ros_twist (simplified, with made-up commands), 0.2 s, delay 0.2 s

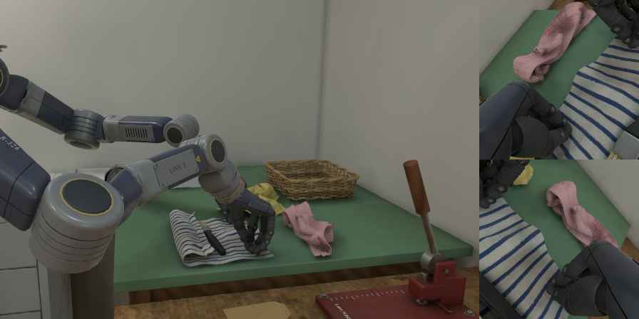R 617 -37 18, 3 1 -100, 94 35 3, 0, tips 13 48 123, 22 50 125, 3 46 125, -13 47 122, -28 49 109. L 618 131 18, 2 -1 -100, -93 37 -3, 0, tips 14 -47 123, 22 -50 126, 5 -46 125, -12 -47 122, -28 -49 109. Base. Camera 372 -865 385, 25 94 -21, 97 -26 2

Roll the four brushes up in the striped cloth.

right_twist: {linear: {x: -0.028, y: -0.001, z: 0.040}, angular: {x: 0.05, y: -0.15, z: 0.00}}
right_gripper: {position: 0.000}
right_thumb: {thumb_x: 0.000, thumb_y: 0.000, thumb_z: 0.000}
right_index: {index_x: 0.000, index_y: 0.000, index_z: 0.000}
right_middle: {middle_x: 0.000, middle_y: 0.000, middle_z: 0.000}
right_ring: {ring_x: 0.000, ring_y: 0.000, ring_z: 0.000}
right_little: {little_x: 0.000, little_y: 0.000, little_z: 0.000}
left_twist: {linear: {x: -0.024, y: -0.002, z: 0.039}, angular: {x: -0.03, y: -0.12, z: 0.00}}
left_gripper: {position: 0.000}
left_thumb: {thumb_x: -0.023, thumb_y: 0.183, thumb_z: 0.112}
left_index: {index_x: 0.016, index_y: -0.112, index_z: 0.061}
left_middle: {middle_x: -0.004, middle_y: -0.071, middle_z: 0.030}
left_ring: {ring_x: 0.000, ring_y: -0.018, ring_z: 0.002}
left_little: {little_x: -0.001, little_y: -0.013, little_z: 0.001}
cmd_vel: {linear: {x: 0.000, y: 0.000}, angular: {z: 0.00}}
